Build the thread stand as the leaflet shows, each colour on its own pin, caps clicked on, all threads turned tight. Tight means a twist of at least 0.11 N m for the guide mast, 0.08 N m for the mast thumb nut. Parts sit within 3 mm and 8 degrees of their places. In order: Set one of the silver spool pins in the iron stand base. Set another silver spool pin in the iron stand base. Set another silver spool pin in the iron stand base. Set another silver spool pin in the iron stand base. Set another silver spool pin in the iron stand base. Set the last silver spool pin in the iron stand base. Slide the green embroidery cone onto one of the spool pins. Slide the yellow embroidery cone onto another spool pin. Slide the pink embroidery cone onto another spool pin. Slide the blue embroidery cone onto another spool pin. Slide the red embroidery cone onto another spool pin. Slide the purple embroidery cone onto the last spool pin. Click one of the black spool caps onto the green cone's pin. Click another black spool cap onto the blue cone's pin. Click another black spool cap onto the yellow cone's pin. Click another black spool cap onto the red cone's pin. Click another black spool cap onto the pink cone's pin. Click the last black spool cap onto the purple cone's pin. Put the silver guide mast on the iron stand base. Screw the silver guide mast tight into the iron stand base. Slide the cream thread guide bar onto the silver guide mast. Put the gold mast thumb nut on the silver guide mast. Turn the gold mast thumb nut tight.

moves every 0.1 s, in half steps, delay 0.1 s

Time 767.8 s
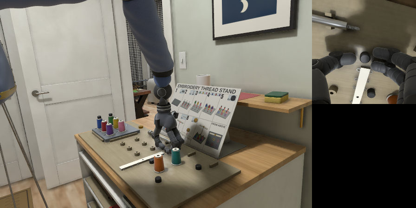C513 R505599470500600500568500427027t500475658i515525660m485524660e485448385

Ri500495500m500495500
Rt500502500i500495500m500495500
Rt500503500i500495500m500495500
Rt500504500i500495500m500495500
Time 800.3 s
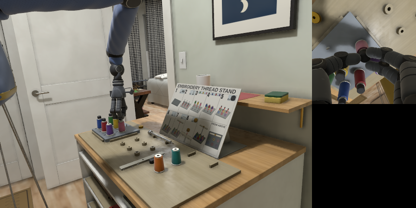C513 R446576532499599488481488403009t500482659i515513660m485514660e481438454

R498504501
hold
hold
hold
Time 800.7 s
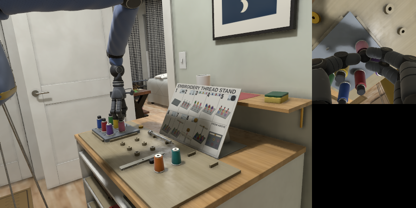C513 R446577532499599489481489403009t500482659i515513660m485514660e481439454

R496502501t500510496i500491495m500490495
R496504501t500514493i500487493m500487493
R498508501
R497510499i500487492m500486492
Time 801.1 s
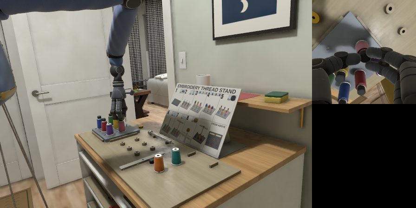C513 R446577532499599489481489403008t500482659i515513660m485514660e481439455

R497512499
R496514500
R497514499t500515491i500487494m500487494
hold
